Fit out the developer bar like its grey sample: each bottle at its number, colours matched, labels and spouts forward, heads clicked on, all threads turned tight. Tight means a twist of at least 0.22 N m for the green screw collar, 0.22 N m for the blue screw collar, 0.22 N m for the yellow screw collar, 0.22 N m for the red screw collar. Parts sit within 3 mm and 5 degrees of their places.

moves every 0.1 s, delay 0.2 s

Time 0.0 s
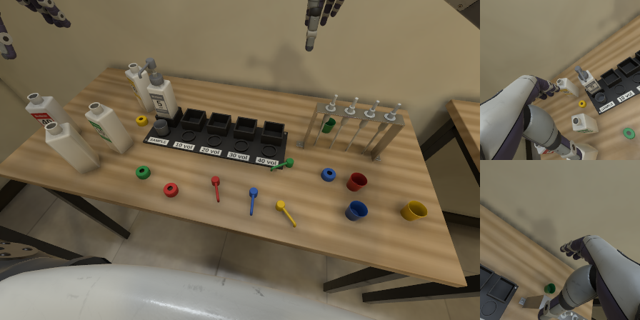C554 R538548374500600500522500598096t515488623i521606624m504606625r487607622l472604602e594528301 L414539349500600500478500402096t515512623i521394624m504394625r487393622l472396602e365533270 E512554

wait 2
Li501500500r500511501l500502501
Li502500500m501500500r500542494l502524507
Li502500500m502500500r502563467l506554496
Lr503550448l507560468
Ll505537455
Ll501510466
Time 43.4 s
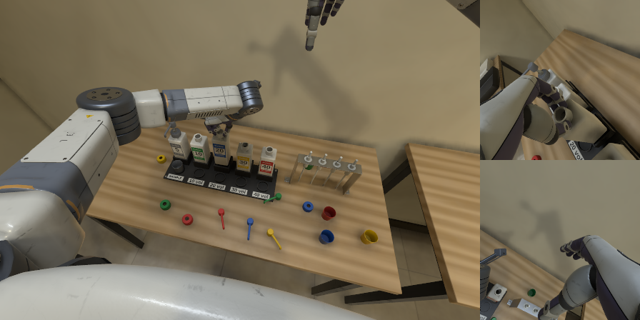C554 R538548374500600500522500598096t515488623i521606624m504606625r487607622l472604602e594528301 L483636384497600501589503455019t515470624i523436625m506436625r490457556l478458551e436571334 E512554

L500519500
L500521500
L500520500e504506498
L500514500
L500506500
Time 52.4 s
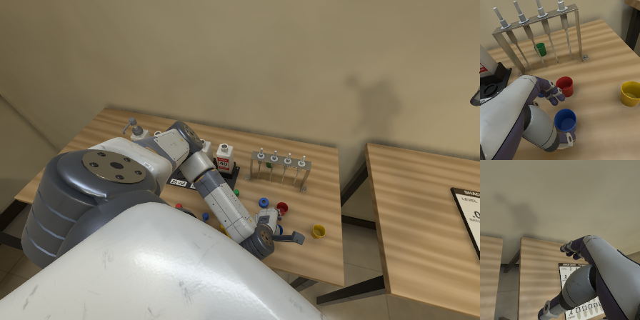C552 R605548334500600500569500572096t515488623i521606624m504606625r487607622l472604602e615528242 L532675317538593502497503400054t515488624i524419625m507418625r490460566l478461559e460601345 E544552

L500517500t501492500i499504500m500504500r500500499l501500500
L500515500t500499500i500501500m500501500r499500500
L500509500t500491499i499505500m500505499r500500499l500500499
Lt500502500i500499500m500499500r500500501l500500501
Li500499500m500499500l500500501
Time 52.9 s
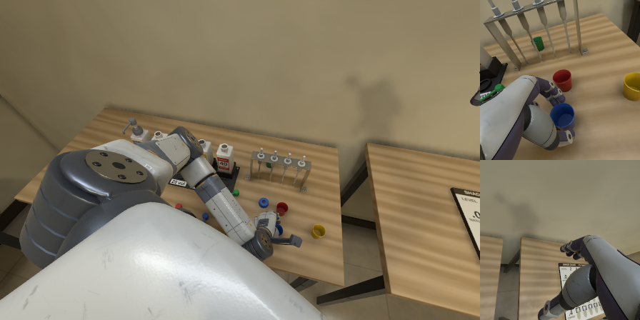C552 R605548334500600500569500572096t515488623i521606624m504606625r487607622l472604602e615528242 L532682317537593501497503400048t515484624i524421625m507421625r490460566l479461559e461603343 E544552

hold
Lt500495500i500505500m500505500
Lt500495500i500505500r500500499
Lt500495500i500505500m500505500
Lt500496500i500505500m500505500
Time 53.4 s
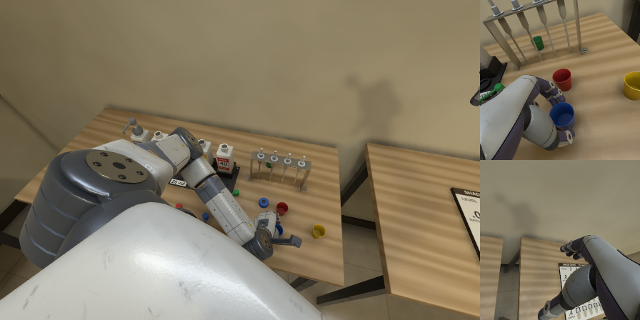C552 R605548334500600500569500572096t515488623i521606624m504606625r487607622l472604602e615528242 L532682317537593501497503400043t515482624i524424626m507423625r490460567l479461560e461603343 E544552

Lt500496500i500505500m500505500
Lt500499500i500501500m500501500
Lt500495499i500501499m500501499l500500499
Lt500490498i500503499m500503499r500500497l500500497
L500499500t501488498i499505499m500505499l501500497
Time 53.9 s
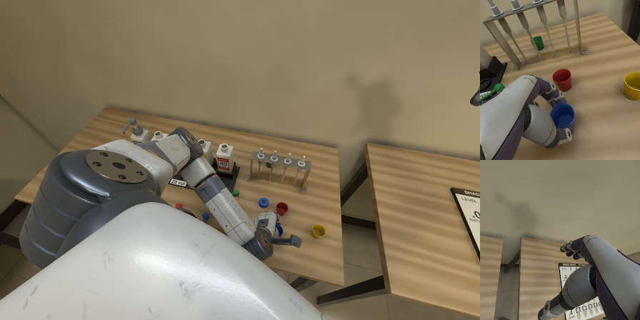C552 R605548334500600500569500572096t515488623i521606624m504606625r487607622l472604602e615528242 L532682317537593502497503400037t515480625i524428626m507428626r490460566l479461560e461603343 E544552

L498491500i499506499m499505498r500500497e500495504
L494482500500498500500t501489498i499507499m499507498r500500497l501499498
L483480499500494500500l501500498e481499500
L472484497500491500500r500500497l500500498e470504494
L459490499500487500500r500500497l500500498e460507487
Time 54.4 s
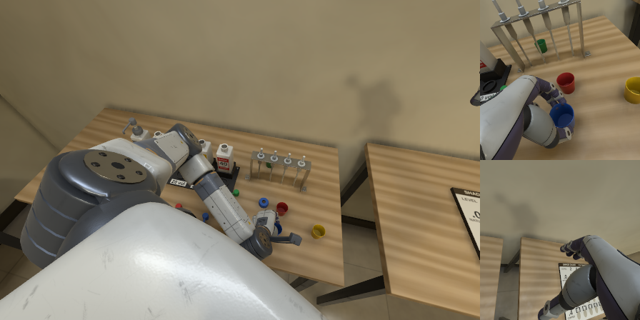C552 R605548334500600500569500572096t515488623i521606624m504606625r487607622l472604602e615528242 L530677317538593502500503400035t515478624i523428625m506428625r490460562l479460556e460602344 E544552

L452495503500484500500e451507482
L447498511500482500500r500499498l500499498e443503478
L446499519500480500500e441495477
L446499525500480500500e445488478
L447498528501480500500r500499499l500499498e451482482
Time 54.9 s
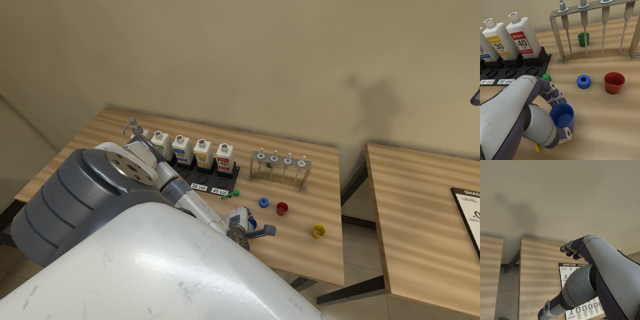C552 R605548334500600500569500572096t515488623i521606624m504606625r487607622l472604602e615528242 L506673320535593512527502404035t515478624i523429625m506428625r490460558l479460553e437604337 E544552

L449498530501480500500e460479487
L449498532500480500500e466475491
L450499534500480500500r499499499e471473495
L452498535500480500500e474474494
L453498536500481500500e477477491
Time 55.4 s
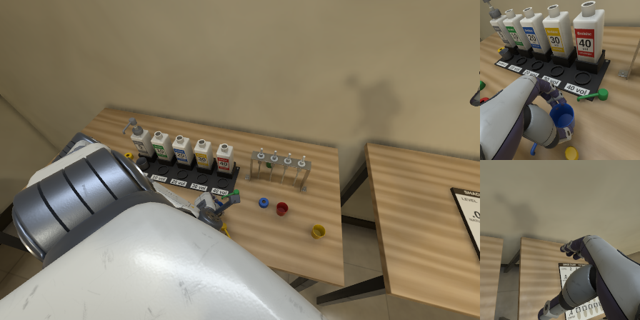C552 R605549334500600500569500572096t515488623i521606624m504606625r487607622l472604602e615529242 L478672337528593524561502420035t515478624i523429625m506428625r490459557l478458551e412594328 E544552

L454498538500481500500e480479490
L456498541501480501500e484484490
L460497543501480501500e487493487
L466498546500480500500e490505482
L470499548500481500500e495519477
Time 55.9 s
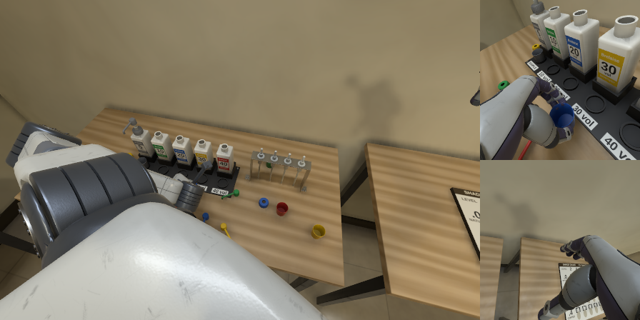C552 R605548334500600500569500572096t515488623i521606624m504606625r487607622l472604602e615529242 L452671358518593533585503447035t515478624i523429625m506428625r490458556l478458551e400581324 E544552

L475501543501484500500e501527477
L481505533501488500500e506530481
L489509521501492501500e509529485
L496512510e509521491
L499508504500499500500
